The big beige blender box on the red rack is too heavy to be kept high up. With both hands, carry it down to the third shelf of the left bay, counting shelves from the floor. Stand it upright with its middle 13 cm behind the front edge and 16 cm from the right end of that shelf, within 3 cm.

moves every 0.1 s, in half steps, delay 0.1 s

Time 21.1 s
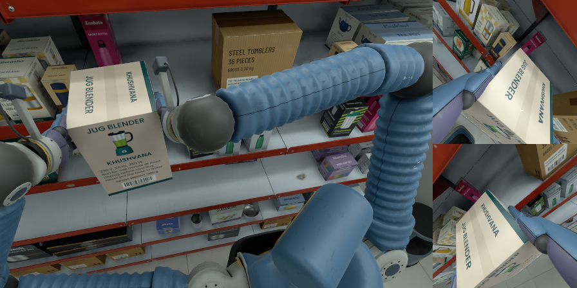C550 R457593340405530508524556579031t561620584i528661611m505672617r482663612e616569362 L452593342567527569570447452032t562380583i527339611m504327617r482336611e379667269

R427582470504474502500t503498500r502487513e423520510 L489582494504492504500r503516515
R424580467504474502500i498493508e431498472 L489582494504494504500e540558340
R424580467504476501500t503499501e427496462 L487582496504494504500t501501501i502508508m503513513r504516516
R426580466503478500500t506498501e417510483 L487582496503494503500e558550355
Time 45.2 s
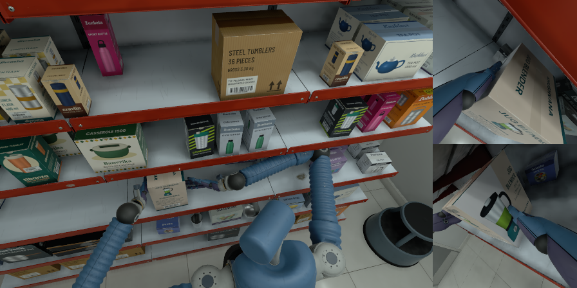C550 R482766386427529439449537578035t562620583i524664607m501675614r482659617e647744444 L449750395579527556561450438033t562380584i527338610m504327616r482337611e387756237

R437502474501492504500m506495506 L457496489i500503503m500504504r500502502
R431502474501490504500i506494507m507495506 L453496487i500502502r500502502
R426502473501490504500i507493508m507495507 L449496485i500503503m500504505e509510482
R422504471502488506500i507492509m508493508 L443496485i500503502
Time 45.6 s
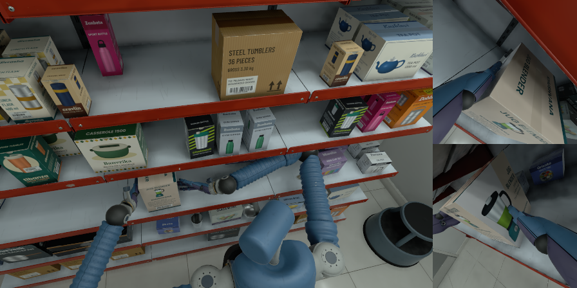C550 R470767383424530442453536581036t562620583i525665606m502676613r482659617e632747445 L438750393578527556561450439032t562380584i527339611m504327616r482337612e389756231

R418504469502488506500i507492510m508492509e413522502 L439496486i500501500m500504505
R416502471502488509500i507491510m508493508e412520497 L438498484i501502500r501502502
R415502472502488509500i506492509m507492509 L438496484i501501500
R413502471502486509500i506493507m507492509 L435496484500502497500i501500498
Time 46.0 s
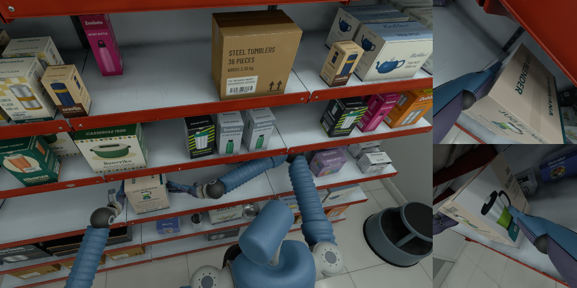C550 R455768379421530446455534583034t562620583i527663609m504674615r482659617e615750445 L424750390578528557562451439033t562380584i527338610m504327616r482337611e392758226

R412502469504486507500i506492508 L432496484i500502500m500505506r500503504
R409502469502486509500m507492508e411520483 L428496482
R408502470502486509500i505491509m507492509 L423496483i500500499m500506507e497516505
R406502471502484509500i505491509 L423496483i500502503e495518507
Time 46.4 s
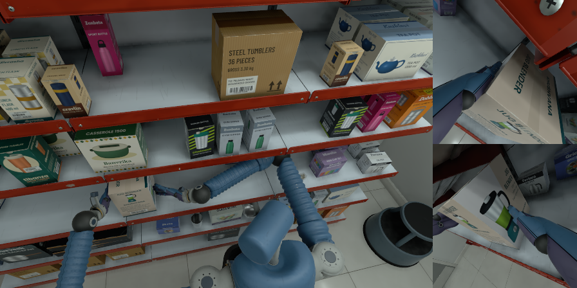C550 R438768376420529448457532584033t562620583i528662610m504673617r482659617e597753443 L408750386577528557562450440032t562380584i528339608m504326616r482336611e394759223

R407502473502482512500 L423498483i500499500m500507507r500504505e495514507
R413500473502480512500m507494506 L426496483i499501503e493510511
R414500475500478510500i504492508m507492507 L428496485i499502504m500507508e492510512
R418498477500478510500i503492508m507492507 L430496485t501500500e490510516
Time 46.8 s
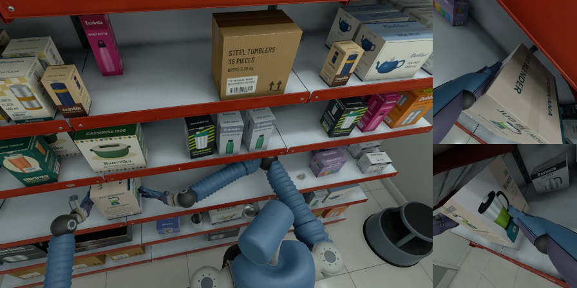C550 R420769372419526447455529584032t562620583i529660611m504673618r482659617e581756438 L389750382577528557563450440033t562380584i527338608m504327616r482336611e394761223

R421498477499478511500m507493507 L433496485i500502503r500504504e490506516
R424500477499478511500i503493507m507493507 L436496485i500502503m501508508e488508520
R427500477500478510500i502493507m507492508 L439496486r500504505e488506520
R430500478500478510500m507492508 L442496486500504497500t502501500i500503504m501508509e488506520
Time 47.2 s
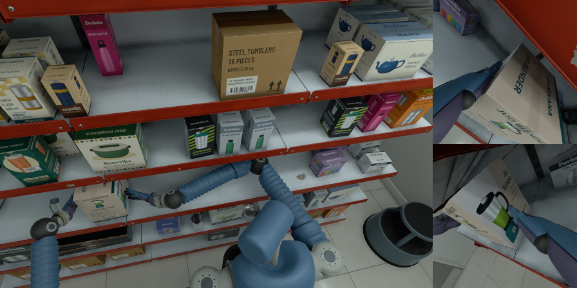C550 R405769369420523444451529582031t562620583i529659612m504672617r482659617e569759433 L373750379577528558563450440033t562380584i527338609m504327616r481337611e393762225

R434498477500478510500i501494507 L446494488t501500500m500508509r500505505e485506526
R444498479499478508500m508492508 L458496490
R456498482i501496505m508492509 L471496493t499500500i500503503
R474500485 L492496496t501501500
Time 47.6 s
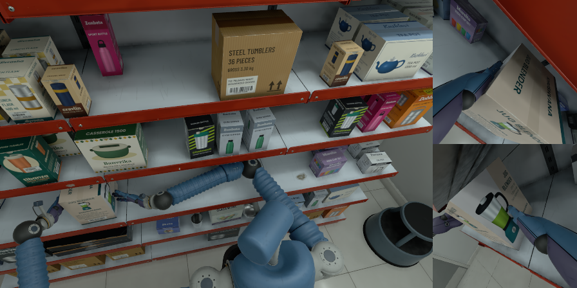C550 R393769367422520441447527580031t562620583i528659614m503672617r482659617e559760428 L360750376576528558563450441033t564380584i527338610m504327617r481337612e391763228

Ri501495505m509492509 Lt499500500i500502502m500508508
Ri500494506m509492508 L511496501i500503503
Li500504504r501504504
Ri500496503m509493507 Lt499499500m501509509
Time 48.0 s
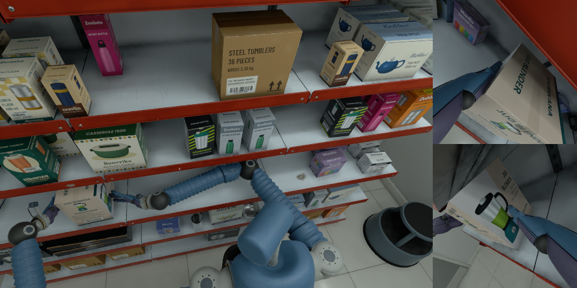C550 R390769366422520441446527580030t562620583i528658615m504672618r482659617e557761427 L357750375576528558564451441032t562380583i527338610m504327617r481337612e391763228

R497498487501484504500i500499500 L515494503r501504505
Ri499498501 Li500504505r501505506
Ri499500500 Lt500500501m501509510r501505506
R506496492i499499501 L508498501t501501501i500505506
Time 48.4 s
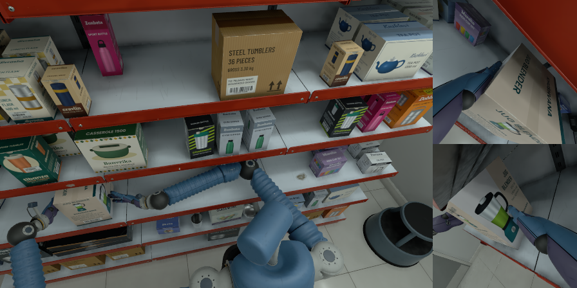C550 R390770366423520439445527579030t562620583i528657614m504672618r482659617e557760427 L356750375576529559564451441032t562379583i527338609m504327616r481337611e391762228

R521496493 L496498495t499500501m501510511
R536496496i499502498 L481496493t498499500
R550496500i500504497m504495505 L467494486t499500500
R558494504498496501500i500503497m496503497 L465496477i500500499m501506505r500499499
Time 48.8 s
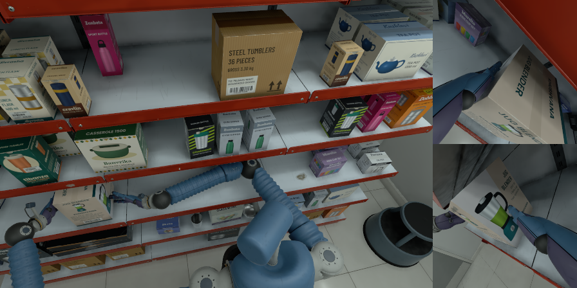C550 R394769365425519437442527577027t562620583i527657614m512666624r482659617e561760429 L354750375577528557563450440028t562380584i527342614m504332622r482341616e390762229

R562486503493504498500i500501499m493506494e538506521 L472496466t501500500i500497497m500497497r500496496
R565478500488508495500m493506494e541482521 L484494459i500496496m499492492
R568472498486512493500e541454518 L496490451497500500500m499492492r500498497
R572468500485514492500e544436516 L502490446
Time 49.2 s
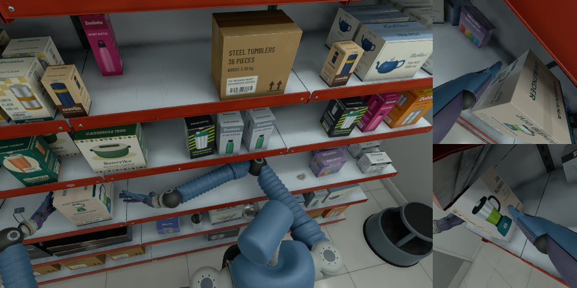C550 R406767366423517438445531577031t562620583i527661611m506671619r482659617e570760434 L348750368578527556561450439029t562380584i527340612m505332623r482338613e391763228

R575466500482516491500e547430513 L504490442497500500500m500498498
R579468502481516490500e553436513 L504492439497502500500
R583468504483514488500e556436511 L504490439497502500500
R589472507488512489500e563450513 L506490438496500498500
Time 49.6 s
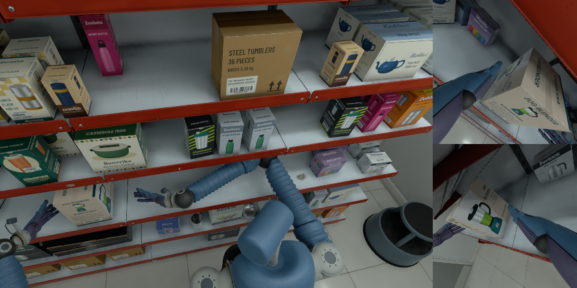C550 R422761367417515446456544578032t562620583i527661611m504672618r482659617e582747438 L348749357578528556561448440032t562380584i527339611m504328618r482337612e395763221

R594476510495508491500e568464514 L509488435494500499500
R503496500500500500500 L503494500500500500500
hold
R504496502 L504500523
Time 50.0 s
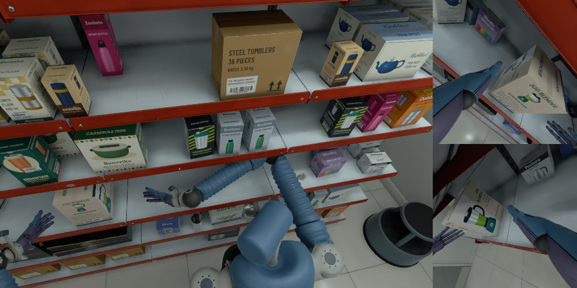C550 R429759367416516448461550578032t562620583i527661611m504672618r482659617e588742439 L348748348578528556561447442032t562380584i527339611m504328618r482337612e398763216

hold
L503496497
hold
E490500
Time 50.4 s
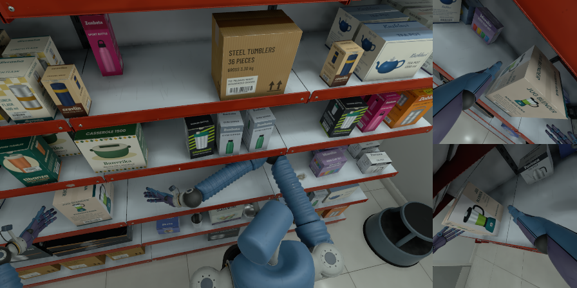C550 R430759367416515448461550578032t562620583i527661611m504672618r482659617e588742439 L349748351578528555561447441032t562380584i527339611m504328618r482337612e397763218

L502496499 E467500
E435500
E403500
R503496497 E376500
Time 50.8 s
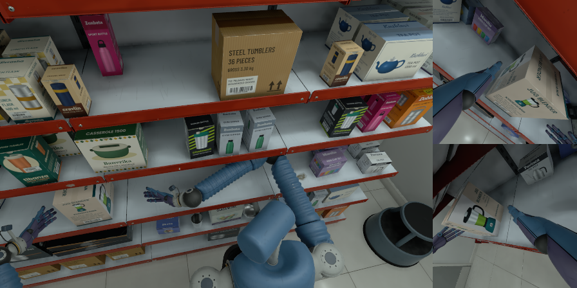C550 R430759368416515448461550578032t562620583i527661611m504672618r482659617e588742439 L348748351578528555561447441032t562380584i527339611m504328618r482337612e397763218

E359500
L503496499 E353500
E359500
E377500
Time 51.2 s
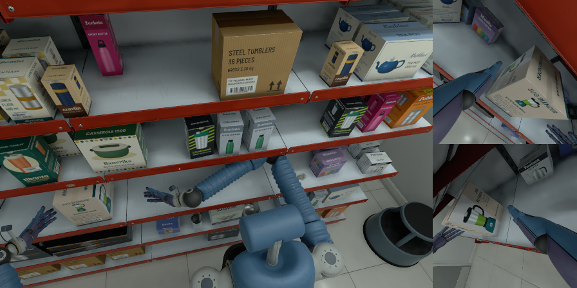C550 R430759368416515448461550578032t562620583i527661611m504672618r482659617e588742439 L348748351578528555561447441032t562380584i527339611m504328618r482337612e397763218

E406500
E441500
R502496498
hold
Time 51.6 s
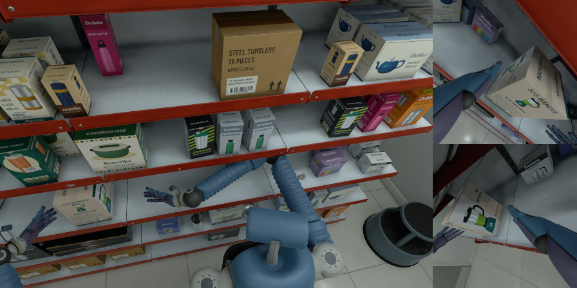C550 R430759368416515448461550578032t562620583i527661611m504672618r482659617e588742439 L348748351578528555561447441032t562380584i527339611m504328618r482337612e397763218

L503496497
hold
hold
hold
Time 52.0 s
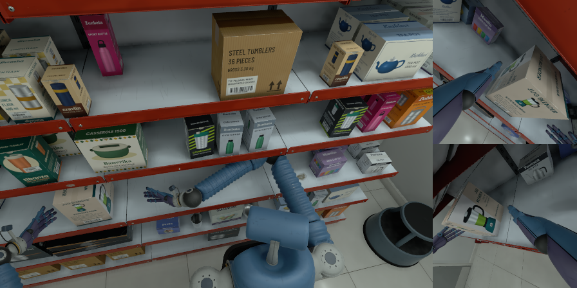C550 R430759368416515448461550578032t562620583i527661611m504672618r482659617e588742439 L348748351578528555561447441032t562380584i527339611m504328618r482337612e397763218

hold
R506496498
R517496502502496501500
R536496509505492503500
R555496518507490504500
R506496498500500500500
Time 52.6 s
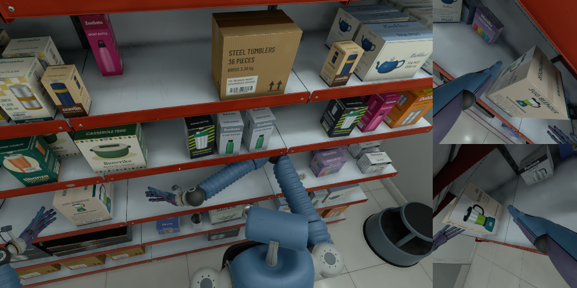C550 R433759368417516446459548577032t562620583i527661611m504672618r482659617e592742440 L348749351578528555561447441032t562380584i527339611m504328618r482337612e397763218

L501498498
hold
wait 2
R502494499
Re487520499 L501494498
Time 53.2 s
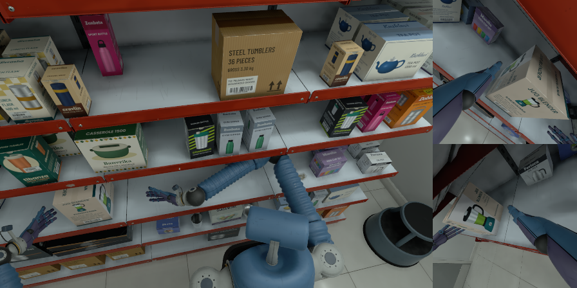C550 R433759368417516446459549577032t562620583i527661611m504672618r482659617e592742440 L348749351578528555561447441032t562380584i527339611m504328618r482337612e397763218

Re484546502
Re481572505
Re478576502 L502498499
Re480578501
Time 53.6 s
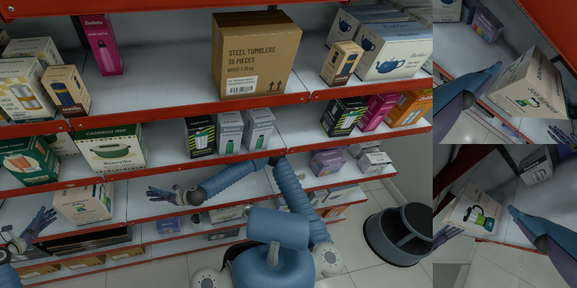C550 R433760368417516446459549577032t562620583i527661611m504672618r482659617e590754441 L348749351578528555561447441032t562380584i527339611m504328618r482337612e397763218

Re483556498
hold
hold
hold
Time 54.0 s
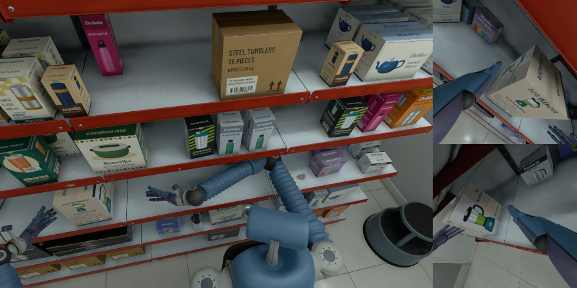C550 R433759368417516446459548577032t562620583i527661611m504672618r482659617e589760441 L348749351578528555561447441032t562380584i527339611m504328618r482337612e397763218

hold
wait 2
R506498500
R518500505504498501500
R532504512508496500500
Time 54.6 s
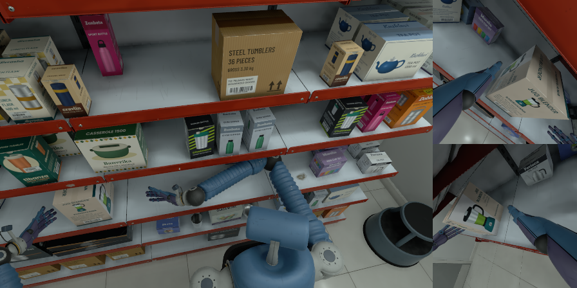C550 R433759368417516446459549577032t562620583i527661611m504672618r482659617e589761442 L348749351578528555561447441032t562380584i527339611m504328618r482337612e397763218

R548506518510492499500
R564510522512490497500e566476513
R575512525514490496500e578470514
R579510524516490498500e584472512
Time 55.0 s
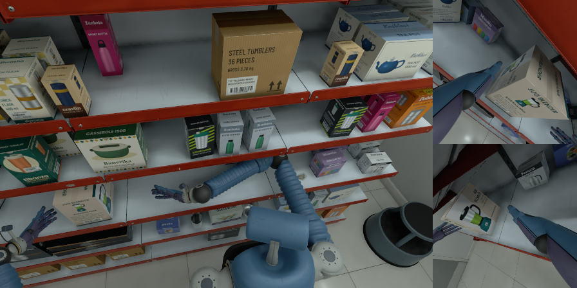C550 R443762372420520444456544578032t562620583i527661611m504672618r482659617e600759444 L348749351578528555561447441032t562380584i527339611m504328618r482337612e397763218

R581514524516490498500e583478509
R578508520514490498500e580476505
R568506515512490497500
R555506510508492498500
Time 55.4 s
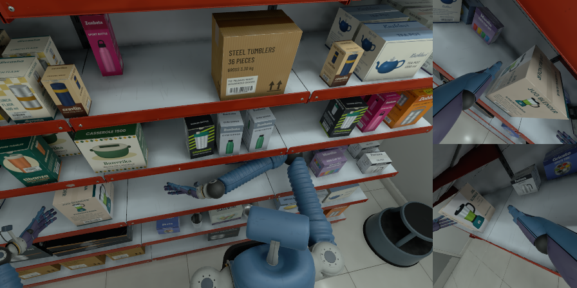C550 R459765377424528441451536580032t562620583i527661611m504672618r482659617e619753446 L348749351578528555561447441032t562380584i527339611m504328618r482337612e397763218

R538500504506494498500 L501494498
R521500503
hold
hold
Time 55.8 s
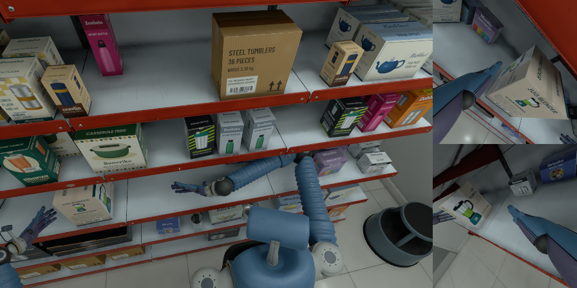C550 R468767379427531439448533579032t562620583i527661611m504672618r482659617e628751446 L348748351578528555561447441032t562380584i527339611m504328618r482337612e397764218

hold
hold
Re494496500
Re495478497
Re497462495
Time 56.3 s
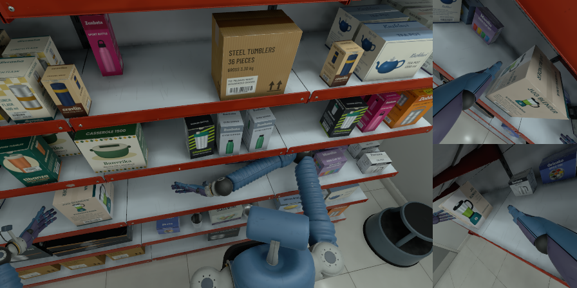C550 R468767379427531439448533579032t562620583i527661611m504672618r482659617e629751446 L348748351578528555561447441032t562380584i527339611m504328618r482337612e397763218

Re499466496
R504496499
hold
hold
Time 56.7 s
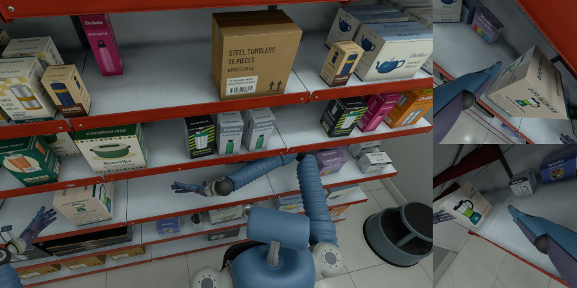C550 R468767379427531439448533579032t562620583i527661611m504672618r482659617e629745445 L348749350578528555561447441032t562380584i527339611m504328618r482337612e397763218

hold
hold
R504496499
R507496504
R514498513502502499500
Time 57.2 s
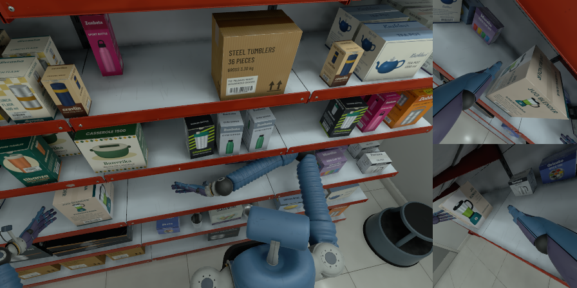C550 R468767379427531439448533579032t562620583i527661611m504672618r482659617e630744445 L348749351578528555561447441032t562380584i527339611m504328618r482337612e397763218

R524498520
R532500527501502498500
R540500533501504498500
R546500539501504498500
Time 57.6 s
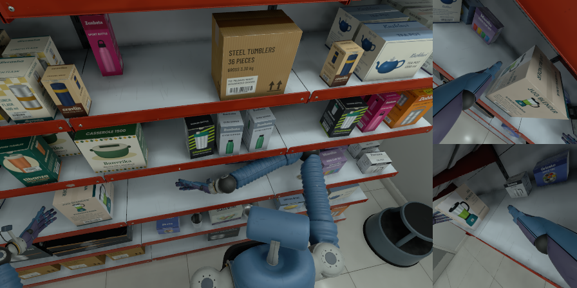C550 R473768384427533441450533580032t562620583i527661611m504672618r482659617e636744445 L348748351578528555561447441032t562380584i527339611m504328618r482337612e397763218

R554502546501506498500
R563500547501506496500
R569502550501506496500
R574500551501506496500
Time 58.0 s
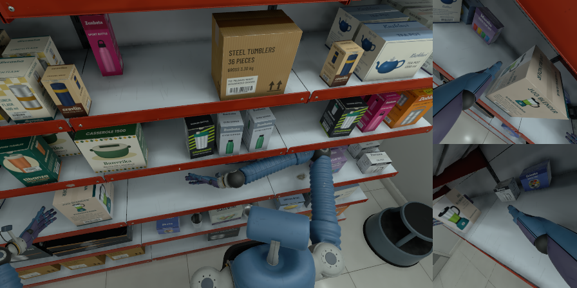C550 R485768394425535444454534582032t562620583i527661611m504672618r482659617e650743443 L348748351578528555561447441032t562380584i527339611m504328618r482337612e397763218

R580502551501506496500
R583500548501506498500
R585500545501506498500
R586500543501508496500
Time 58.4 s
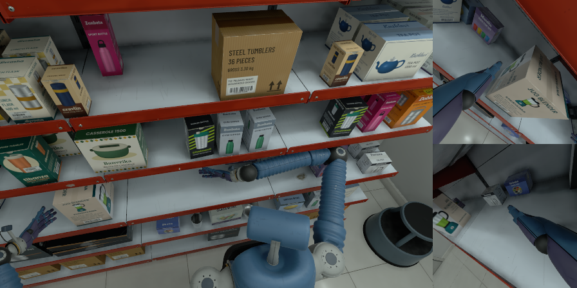C550 R501770405423537448459534585032t562620583i527661611m504672618r482659617e670744438 L348748351578528555561447441032t562380584i527339611m504328618r482337612e397763218

R587500539499508496500
R586500533499506498500
R584500529500506500500e581506453
R581498524500506500500e580502451
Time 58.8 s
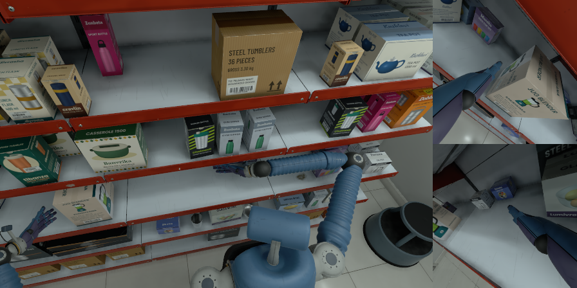C550 R519770413421538452464535587032t562620583i527661611m504672618r482659617e690745429 L348748351578528555561447441032t562380584i527339611m504328618r482337612e397763218

R576498519498506501500e568506453
R569498517498504501500e560506455
R561498512500504500500
R555498510500504500500
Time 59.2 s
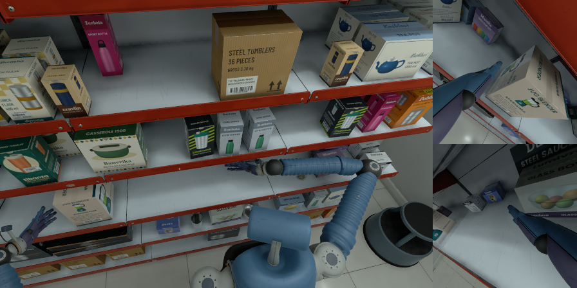C550 R534770418419538455468536588032t562620583i527661611m504672618r482659617e706746418 L348748351578528555561447441032t562380584i527339611m504328618r482337612e397763218

R547502506498504501500
R538498504
R532496502500502500500
R523496500
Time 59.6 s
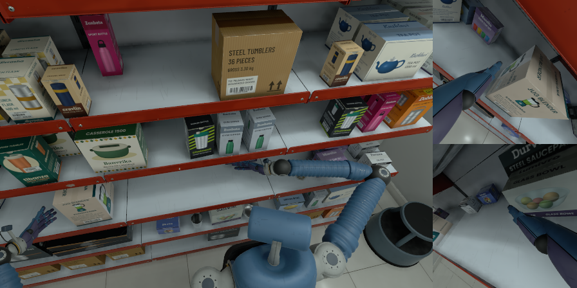C550 R543771420418537457470536588032t562620583i527661611m504672618r482659617e715749410 L348748351578528555561447441032t562380584i527339611m504328618r482337612e397763218

R512498499
hold
hold
R502496499
